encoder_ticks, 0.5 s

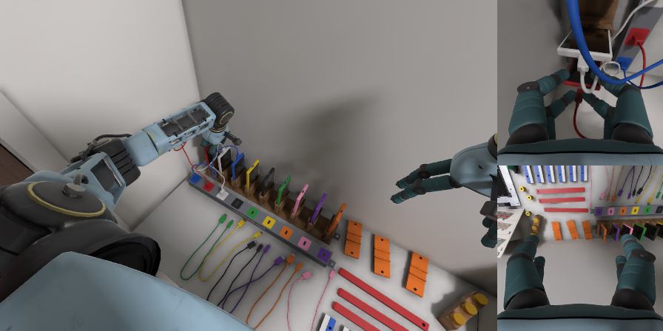R joints 94 36 -80 102 -84 101 157, 453 -109 427, 0 0 -100, 0 100 0, 112, tips 19 -66 131, 19 66 131, -19 66 131, -19 -66 131. L joints 32 49 -35 74 35 -79 16, 532 483 168, 16 33 -93, -98 -5 -19, 29, tips 19 22 131, 19 -22 131, -19 -13 130, -19 11 130. Torso joints 878. Base. Camera 117 45 772, 52 36 -78, 57 -82 0
3118,2455,1134,3209,1089,3198,3836,112,19,-66,131,19,66,131,-19,66,131,-19,-66,131,2413,2606,1651,2890,2449,1149,2235,29,19,22,131,19,-22,131,-19,-13,130,-19,11,130,878,0,0,2048

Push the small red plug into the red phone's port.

3118,2453,1133,3207,1088,3198,3835,112,19,-66,131,19,66,131,-19,66,131,-19,-66,131,2440,2584,1639,2839,2448,1136,2204,29,19,22,131,19,-23,131,-19,-1,125,-19,-1,125,878,0,0,2048
